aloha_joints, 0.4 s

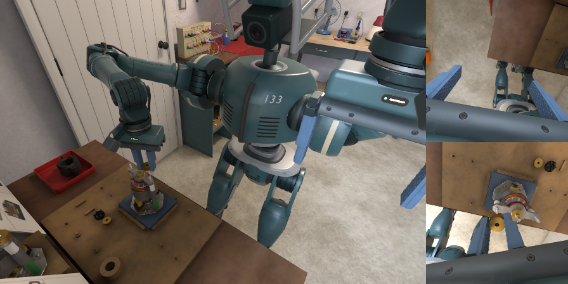R joints 112 46 -96 118 -72 92 -136, 379 -162 223, 0 0 -100, 45 -89 0, 23. L joints 156 43 -123 89 -45 108 -140, 380 258 448, 0 0 -100, 0 -100 0, 110. Torso joints 378. Base. Camera 635 229 640, -65 -45 -61, -58 82 1
[2.727, 0.746, -2.140, 1.556, -0.789, 1.892, -2.444, 1.00, 1.951, 0.808, -1.677, 2.055, -1.258, 1.599, -2.368, 0.21, 0.378, 0.000, 0.000, 0.000]

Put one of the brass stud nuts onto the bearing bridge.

[2.728, 0.746, -2.140, 1.557, -0.790, 1.892, -2.444, 1.00, 1.888, 0.815, -1.709, 2.088, -1.334, 1.545, -2.348, 0.11, 0.378, 0.000, 0.000, 0.000]
